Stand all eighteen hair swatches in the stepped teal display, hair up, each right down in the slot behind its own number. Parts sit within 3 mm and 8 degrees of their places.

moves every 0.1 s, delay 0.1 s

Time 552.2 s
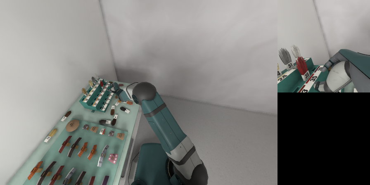C550 R437658397419554524516481597019t515523624i515571625m507543574e510572309 E513550

R514500494508492475500
R514501495507491475500
R513502496507490476500
R512503496507489476500
R512503497506489476500
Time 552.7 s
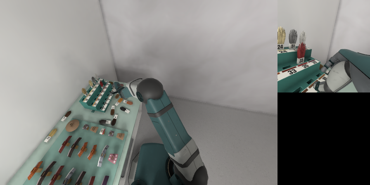C550 R445660394448582522487466593019t515523624i515571625m507543574e514565306 E513550

R512503497506488476500
R512504497506487477500
R512505497505486477500
R512506497505486477500
R513506498505485478500
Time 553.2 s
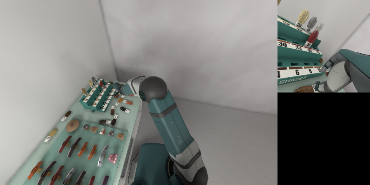C550 R453664392482596523450471582019t515523624i515571625m507543574e516562304 E513550

R513506497505484478500
R514506497504484479500
R516507496504484480500
R517508496503484481500
R517508496503486484500
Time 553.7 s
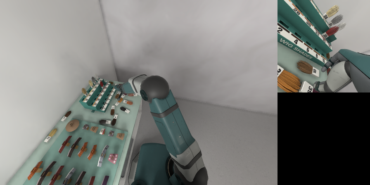C550 R462668390512595530421491561019t515523624i515571625m507543574e517561304 E513550

R516507497502489487500
R511505498501494493500
hold
hold
R500500501499500500500
